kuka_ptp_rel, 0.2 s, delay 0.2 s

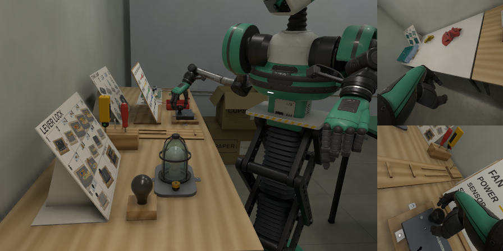R joints -46 9 98 86 84 -90 -77, -120 -634 88, -2 -2 -100, 98 -20 -1, 55, tips 15 11 124, 24 80 125, 7 81 126, -10 41 62, -21 39 55. L joints 57 75 -51 127 57 -74 50, 459 258 240, 0 0 -100, -100 0 0, 15, tips 15 -26 125, 15 -68 126, 6 -43 74, -10 -40 66, -21 -39 59. Torso joints 310. Base. Camera 1096 363 488, -76 -58 -31, -62 79 4

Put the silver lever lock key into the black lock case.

R: PTP_REL {A1 -1.63, A2 0.70, A3 1.88, A4 1.49, A5 1.49, A6 -1.85, A7 2.33}
R: GRIP(54.4)
R: SET_ring({ring_x 0.1, ring_y 0.2, ring_z 1.4})
L: PTP_REL {A1 0.03, A2 -0.07, A3 -0.01, A4 0.01, A5 -0.04, A6 -0.07, A7 0.02}
L: GRIP(15.4)
